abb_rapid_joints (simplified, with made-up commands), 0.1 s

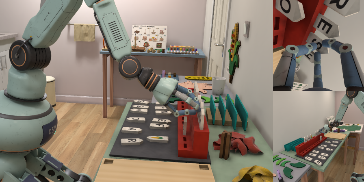R joints 22 25 115 146 36 -156, 602 -169 880, 88 -2 -48, 48 -4 88, 20, tips 0 -12 144, 19 7 146, -20 8 147. Torso joints 155. Base. Camera 527 -1133 1204, -12 95 -27, 99 13 2
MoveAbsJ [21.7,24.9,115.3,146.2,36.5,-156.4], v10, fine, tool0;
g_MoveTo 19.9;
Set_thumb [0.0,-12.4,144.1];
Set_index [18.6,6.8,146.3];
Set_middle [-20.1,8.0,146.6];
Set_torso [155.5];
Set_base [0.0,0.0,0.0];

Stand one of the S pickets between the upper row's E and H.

MoveAbsJ [21.6,25.6,115.3,146.7,37.0,-157.1], v30, fine, tool0;
g_MoveTo 5.0;
Set_thumb [0.0,-12.2,144.0];
Set_index [9.9,5.0,143.5];
Set_middle [-10.7,6.3,143.4];
Set_base [-0.1,0.0,0.0];
